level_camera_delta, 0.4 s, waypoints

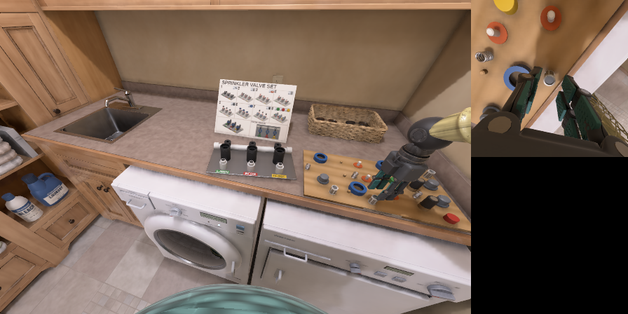R 507 474 380, 0 100 0, 2 0 -100, 36. Base. Camera 558, 0 65 76, 100 0 0

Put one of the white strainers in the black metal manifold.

R500526500500500500500 B500500500
